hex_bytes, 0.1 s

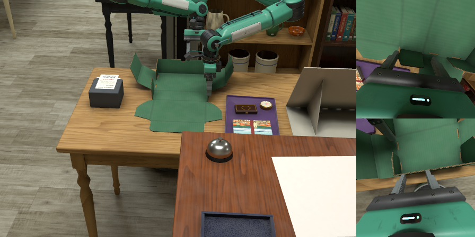R 82 873 1689, -3 87 -49, -100 0 6, 55. L 131 908 1496, 0 100 0, 5 0 100, 91. Base. Camera 954, 0 58 81, 100 0 0

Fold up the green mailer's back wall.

8038008048008008008078038487B28008008002DA800800800
